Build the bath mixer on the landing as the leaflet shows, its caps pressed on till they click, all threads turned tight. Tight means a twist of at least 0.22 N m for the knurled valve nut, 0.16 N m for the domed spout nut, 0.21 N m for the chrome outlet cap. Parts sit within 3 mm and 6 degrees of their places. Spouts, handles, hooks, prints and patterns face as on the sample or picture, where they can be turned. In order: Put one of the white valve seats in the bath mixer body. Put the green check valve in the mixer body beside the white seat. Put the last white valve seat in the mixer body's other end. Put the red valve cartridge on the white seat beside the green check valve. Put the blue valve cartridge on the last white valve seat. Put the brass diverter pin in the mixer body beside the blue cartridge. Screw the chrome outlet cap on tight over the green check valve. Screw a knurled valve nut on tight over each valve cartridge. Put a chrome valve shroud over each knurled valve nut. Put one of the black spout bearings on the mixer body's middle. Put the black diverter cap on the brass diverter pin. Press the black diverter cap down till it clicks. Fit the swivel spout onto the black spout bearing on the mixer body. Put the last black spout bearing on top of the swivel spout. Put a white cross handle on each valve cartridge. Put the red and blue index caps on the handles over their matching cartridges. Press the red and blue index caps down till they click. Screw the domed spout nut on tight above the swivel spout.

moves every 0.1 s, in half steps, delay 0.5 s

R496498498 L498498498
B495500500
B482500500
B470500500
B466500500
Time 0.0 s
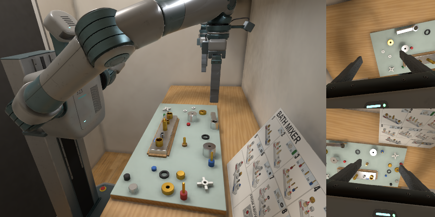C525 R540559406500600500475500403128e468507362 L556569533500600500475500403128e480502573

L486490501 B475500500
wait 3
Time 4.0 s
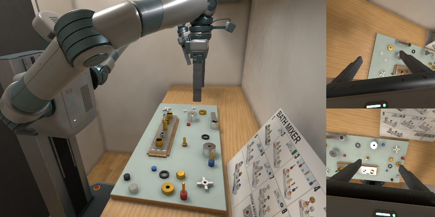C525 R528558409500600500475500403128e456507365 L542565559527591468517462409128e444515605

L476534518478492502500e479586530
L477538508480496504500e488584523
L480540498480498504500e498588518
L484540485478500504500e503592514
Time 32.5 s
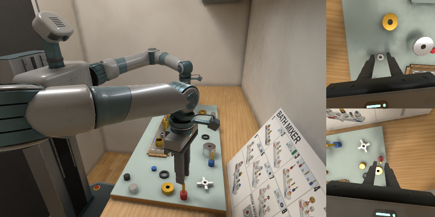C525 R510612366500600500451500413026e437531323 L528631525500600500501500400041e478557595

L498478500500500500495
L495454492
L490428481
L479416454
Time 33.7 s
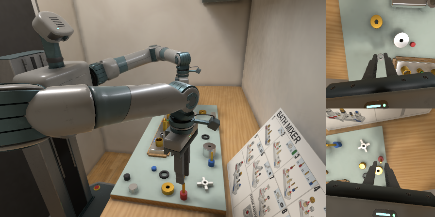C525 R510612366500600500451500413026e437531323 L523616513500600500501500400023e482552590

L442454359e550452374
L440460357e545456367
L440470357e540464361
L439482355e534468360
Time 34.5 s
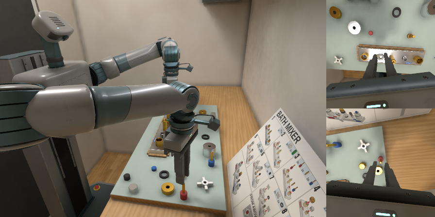C525 R510612366500600500451500413026e437531323 L506602471500600500501500400023e499537558

L453540388
L464548421
L479548454
L490538481
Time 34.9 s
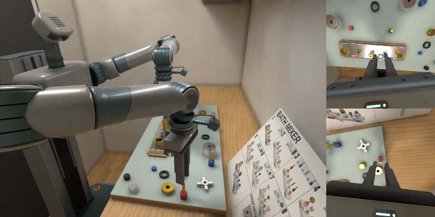C525 R510612366500600500451500413026e437531323 L497602448500600501501501400023e504533536

hold
hold
hold
hold
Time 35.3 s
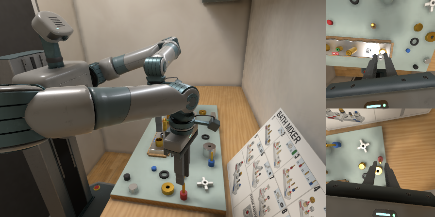C525 R510612366500600500451500413026e437531323 L490607431500600501501501400023e506534516

hold
hold
hold
L498500504
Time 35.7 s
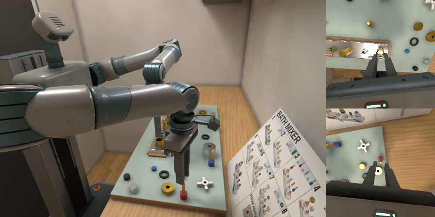C525 R510612366500600500451500413026e437531323 L490611430500600500501500400023e506537513

L499500506
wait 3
L498498502
hold
L498500502
L498506502
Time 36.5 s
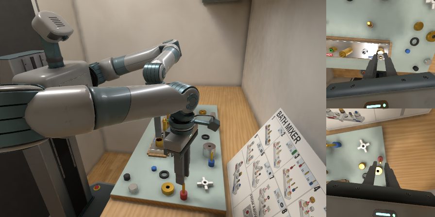C525 R510612366500600500451500413026e437531323 L490612430500600500501500400023e506537513

L498516502
L498524502
L498528502
L498526502
L498522504
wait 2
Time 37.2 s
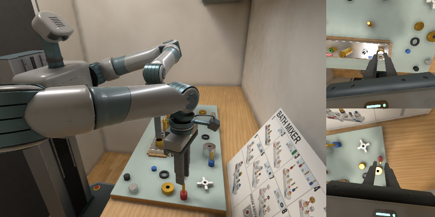C525 R510612366500600500451500413026e437531323 L490613430500600500501500400023e507538513

L500502502
hold
hold
hold
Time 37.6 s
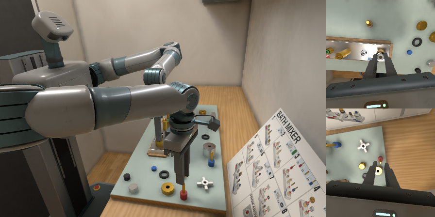C525 R510612366500600500451500413026e437531323 L490617430500600500501500400023e507541513

R500506500 L498498502500500498510
R502518500500502500500 L498496502500500498509
R502538498 L498484502e496484498
R502554498 L498470504500500500500
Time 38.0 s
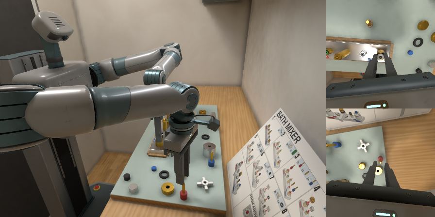C525 R510612366500600500451500413026e437531323 L490618430500600500501500400023e507541513

R500560500 L504448520
R498558500 L512430543500500500497
R498546502e510520501 L526428578
R498532502 L535436609
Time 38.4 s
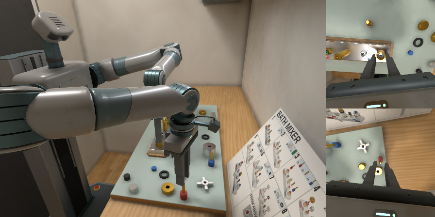C525 R510613366500600500451500413026e437531323 L490618431500600500501500400032e507541513

L543450628
R498508504500500500474 L546462640
R498502502 L549474644
R498498500 L551486646
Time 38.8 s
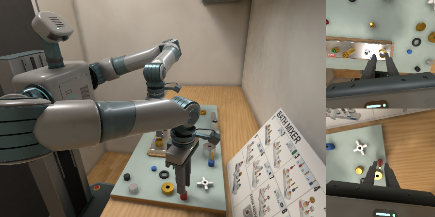C525 R510622365500600500451500413026e439536322 L491610434500600500501500400029e506537516

R498486500 L549494648e462520640
R498470502 L551500648e456524639
R497440514 L549502648e451526632
R495420533 L549504648e446528624
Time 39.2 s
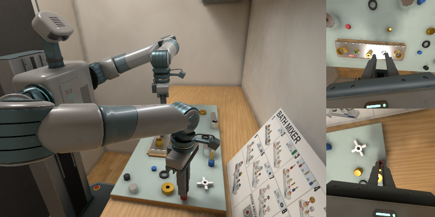C525 R510625365500600500451500413012e440537322 L497603450501600499501499400029e504534534

R495422571 L549504646
R493440607 L549506648
R491458634 L549506646
R491466648e558464575 L551506648
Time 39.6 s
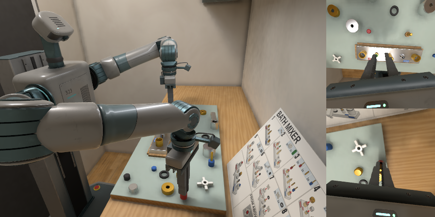C525 R510624365500600500451500413007e439537322 L506602474500600499501499400029e499536557

R487470652e560464582 L551504646
R487470654e559464589 L549504646
R487472654e559470593 L549504646
R487472652e558472597 L549504646
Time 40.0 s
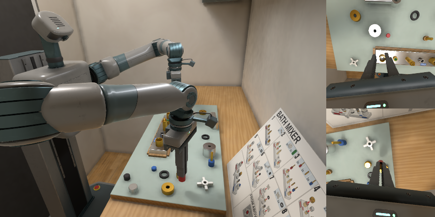C525 R510613376500600500451500413007e441531326 L513603497500600499501499400029e490541576

R487474652e556474603 L549504646
R487472652e553476607 L548506640
R489472652e550478614 L540520623
R489472652e546480618 L532532597
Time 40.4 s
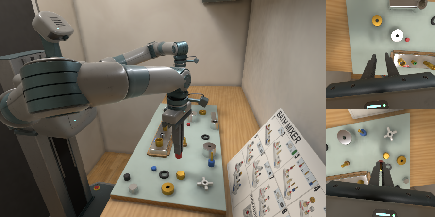C525 R509609396500600499451499413007e449525337 L521604516500600499501499400029e480546591

R487472652 L518540562
R487474652 L509538533
R487476652 L503526512
R487480654e531494634
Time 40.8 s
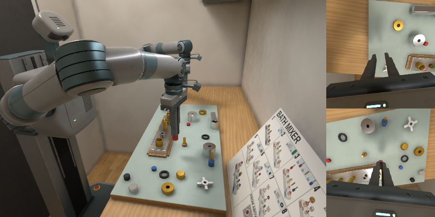C525 R507605423500600499451499413007e458520353 L529605541500600499501499400029e471550600

R487486654e526498638
R487492654e522504642
R487498654e516512643
R489502652e512518641
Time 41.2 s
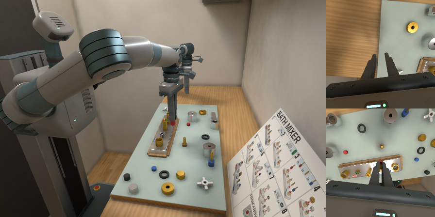C525 R506601446500600499451499413007e464517371 L533611551500600500501500400029e467553604

R489516632
R491532607
R493540567
R495540535
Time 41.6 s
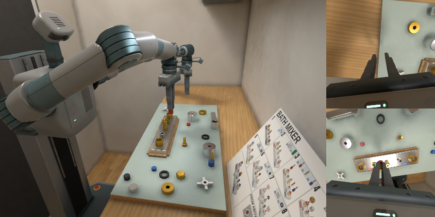C525 R504599470499600499451499413007e468516391 L533612552500600500501500400029e466554604

R497526512
hold
R496504500
hold
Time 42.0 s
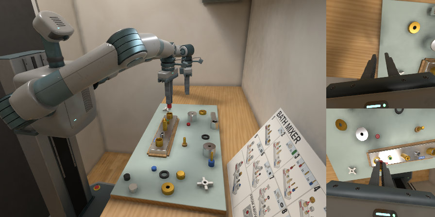C525 R503602490499600499451499413007e470518411 L533612552500600500501500400029e466554604

hold
hold
hold
hold
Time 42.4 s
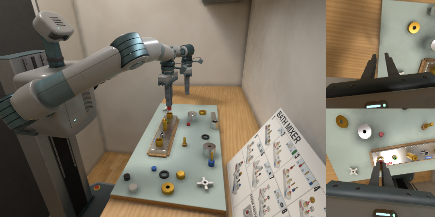C525 R503606493500600500451500413007e471522415 L533612551500600500501500400029e467554604

L496498496
L495496494
hold
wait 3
R498510498
